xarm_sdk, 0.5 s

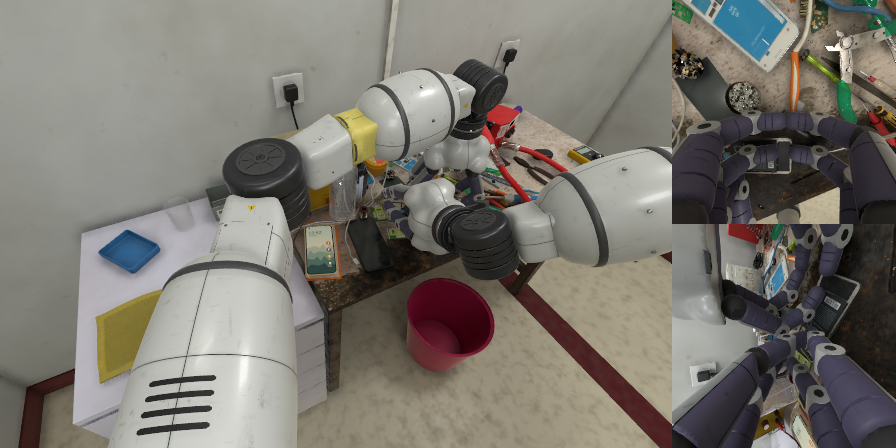R 774 161 834, 82 29 -49, -42 -27 -87, 0, tips 30 30 228, 29 49 253, -29 15 248, -29 -15 248. L 845 46 764, 5 0 -100, 0 -100 0, 0, tips 29 12 206, 29 -9 205, -29 -20 209, -29 20 210. Camera 146 267 1400, 68 6 -73, 10 -99 1
right.set_servo_cartesian([774.0, 160.9, 833.8, -119.6, -5.6, -67.5])
right.set_gripper_position(0)
right.move_thumb(29.5, 30.3, 227.6)
right.move_index(29.5, 48.8, 252.8)
right.move_middle(-29.5, 14.6, 248.3)
right.move_ring(-29.5, -14.6, 248.3)
left.set_servo_cartesian([845.5, 46.2, 764.0, -180.0, -2.6, 0.1])
left.set_gripper_position(0)
left.move_thumb(29.5, 11.9, 206.1)
left.move_index(29.5, -8.7, 204.8)
left.move_middle(-29.5, -20.5, 209.4)
left.move_ring(-29.5, 19.9, 209.7)

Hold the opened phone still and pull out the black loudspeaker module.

right.set_servo_cartesian([776.6, 160.3, 819.5, -119.9, -4.2, -67.5])
right.move_thumb(29.5, 60.9, 202.6)
right.move_index(29.5, 33.2, 251.8)
left.set_servo_cartesian([846.6, 46.6, 759.8, -180.0, -2.9, 0.1])
left.set_gripper_position(50)
left.move_thumb(29.5, 18.9, 211.1)
left.move_index(29.5, -18.6, 210.6)
left.move_middle(-29.5, -15.2, 211.2)
left.move_ring(-29.5, 15.9, 211.4)
